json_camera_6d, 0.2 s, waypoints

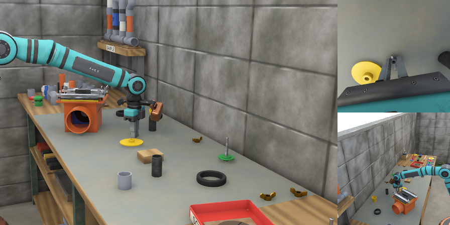R -151 96 1828, -2 97 24, 40 -21 89, 17. Camera 547, 2 -97 -24
{"arm": {"position": [-0.151, 0.096, 1.828], "rotation": [-0.915, -0.117, 0.387, 0.404, -0.212, 0.890], "gripper": 0.017}}

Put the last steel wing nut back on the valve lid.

{"arm": {"position": [-0.150, 0.072, 1.822], "rotation": [-0.918, -0.116, 0.379, 0.396, -0.212, 0.894], "gripper": 0.000}}
